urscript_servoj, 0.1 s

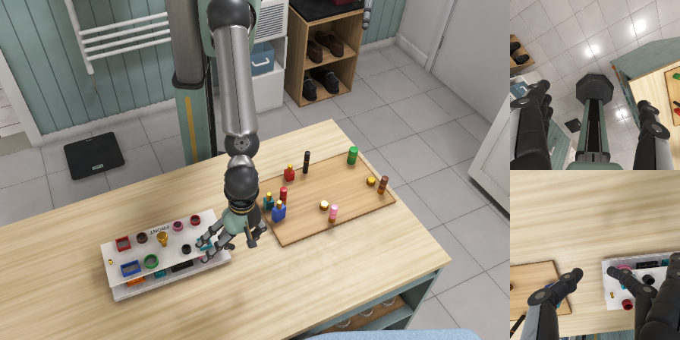R joints -8 133 -74 84 -6 47 -110, 166 -798 141, -1 -1 -100, -90 -44 2, 35, tips 0 -27 145, 23 103 129, 0 26 146, -23 103 129. L joints 143 10 -118 97 -67 50 -96, 484 29 315, 0 0 -100, 0 -100 0, 126, tips 0 76 145, 23 -74 147, 0 -74 147, -23 -74 147. Torso joints 725. Base. Camera 256 -1425 1122, -6 66 -75, 100 10 0
servoj([-0.1412, 2.3212, -1.2957, 1.4724, -0.1106, 0.8241, -1.9271]) # right
rq_move(183) # right
set_thumb([0.000, -0.027, 0.145]) # right
set_index([0.023, 0.103, 0.129]) # right
set_middle([0.000, 0.026, 0.146]) # right
set_ring([-0.023, 0.103, 0.129]) # right
servoj([2.4957, 0.1778, -2.0655, 1.6926, -1.1659, 0.8640, -1.6794]) # left
rq_move(0) # left
set_thumb([0.000, 0.076, 0.145]) # left
set_index([0.023, -0.074, 0.147]) # left
set_middle([0.000, -0.074, 0.147]) # left
set_ring([-0.023, -0.074, 0.147]) # left
set_torso([0.725])
set_base([0.000, 0.000, 0.0000])

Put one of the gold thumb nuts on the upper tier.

servoj([-0.1446, 2.3588, -1.2544, 1.5283, -0.1387, 0.8062, -1.8749]) # right
rq_move(187) # right
set_index([0.023, 0.103, 0.130]) # right
set_middle([0.000, 0.025, 0.147]) # right
set_ring([-0.023, 0.102, 0.129]) # right
servoj([2.4955, 0.1789, -2.0663, 1.6927, -1.1656, 0.8637, -1.6802]) # left
set_base([0.000, 0.000, 0.0001])
